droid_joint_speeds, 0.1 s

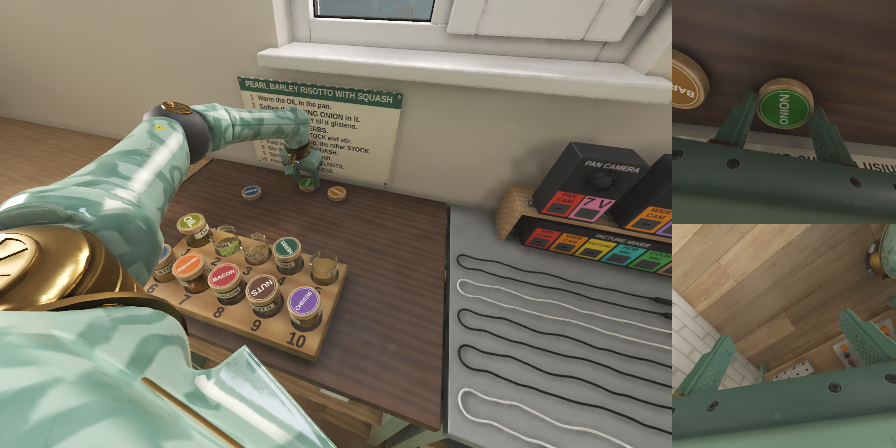R joints 58 115 -129 102 116 -14 -36, 29 -605 729, 0 -1 -100, -1 100 -1, 110. L joints 97 56 -109 53 118 -69 32, 599 543 843, 21 6 -97, -27 96 0, 54. Torso joints 275. Base. Head 40 45. Camera 154 52 1312, 54 45 -71, 64 -77 0

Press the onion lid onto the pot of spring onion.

[-0.04, -0.01, 0.03, 0.01, -0.02, 0.01, 0.03, 0.00, 0.44, 0.40, -0.08, 0.68, -0.10, -0.35, 0.42, 0.63, -0.001, 0.000, 0.000, 0.00, 0.00, 0.00]
